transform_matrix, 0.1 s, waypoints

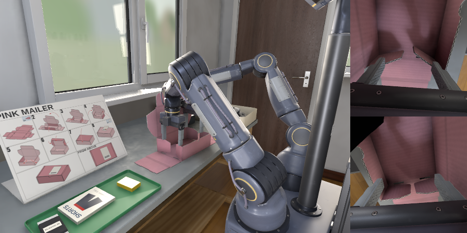R 513 -82 94, 0 0 -100, 100 -8 0, 96. L 501 83 78, 1 0 -100, -100 -3 -1, 87. Base. Camera -133 734 447, 66 -70 -28, -72 -69 1
right matrix: 0.080 0.997 0.001 0.513 0.997 -0.080 0.003 -0.082 0.003 0.001 -1.000 0.094; gripper: 0.096
left matrix: 0.034 -0.999 0.011 0.501 -0.999 -0.034 -0.001 0.083 0.001 -0.011 -1.000 0.078; gripper: 0.087
base: 0.000 0.000 0.000

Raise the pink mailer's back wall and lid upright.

right matrix: 0.594 0.805 0.001 0.516 0.805 -0.594 0.002 -0.179 0.002 -0.001 -1.000 0.109; gripper: 0.034
left matrix: 0.039 -0.999 -0.001 0.500 -0.999 -0.039 0.000 0.082 0.000 0.001 -1.000 0.068; gripper: 0.088
